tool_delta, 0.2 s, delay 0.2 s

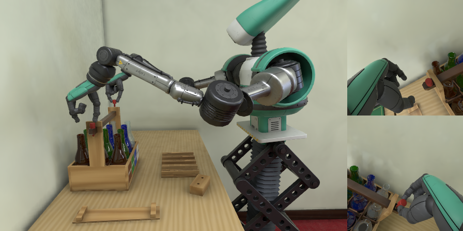R -284 157 1076, 1 98 -19, -100 1 -2, 5, tips 15 33 124, 16 60 125, 7 45 62, -10 43 56, -22 42 51. L -281 162 708, -1 98 18, 100 0 1, 25, tips 15 -19 124, 15 -75 126, 7 -44 74, -10 -40 66, -22 -40 59. Base. Camera 1238, 0 21 98, 100 1 0

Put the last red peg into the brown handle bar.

R497500512501499500495t501511496i502490497m500500500r500500500l500500500 L500500500500500500499t500500500i500500499m500500500r500500500l500500499 B500500500
